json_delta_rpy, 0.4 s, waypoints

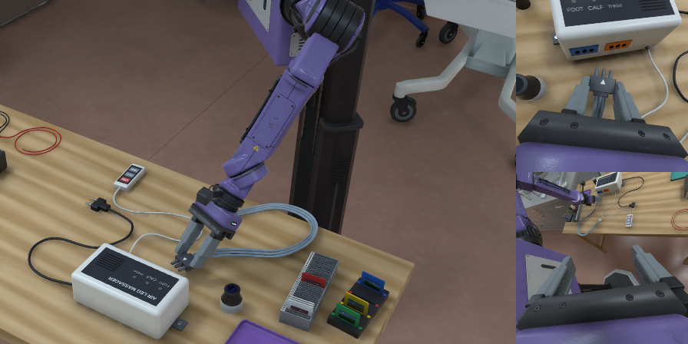R 353 -95 437, 5 79 -61, 87 -33 -36, 94. L 436 575 48, 59 26 -76, 40 -92 0, 41. Camera 706 1644 1101, -28 -75 -60, -95 30 7

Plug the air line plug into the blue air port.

{"right": {"position": {"x": -1.0, "y": 0.9, "z": 0.3}}, "left": {"position": {"x": 8.0, "y": 21.2, "z": 1.1}, "rotation": {"roll": -0.7, "pitch": 0.0, "yaw": 15.6}, "grip": 0.33}}
